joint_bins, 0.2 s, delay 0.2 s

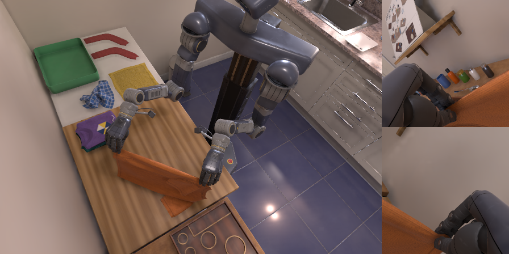R joints 10 25 -7 95 28 -56 -23, 626 -160 1036, 47 17 -86, 81 29 50, 0, tips 15 38 125, 21 51 126, 6 50 126, -12 47 122, -27 49 109. L joints 14 3 -32 121 -36 -67 33, 501 196 1037, 48 17 -86, -81 -28 -51, 0, tips 15 -38 125, 21 -53 126, 6 -53 127, -12 -47 122, -27 -49 109. Torso joints 656. Base. Camera 846 295 1945, -48 -27 -84, -62 78 10

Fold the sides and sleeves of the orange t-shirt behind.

132 113 129 134 137 134 116 0 128 128 128 128 128 128 128 128 128 128 128 128 128 128 128 129 106 123 129 109 143 140 0 128 128 128 128 128 128 128 128 128 128 128 128 128 128 128 128 128 128 128
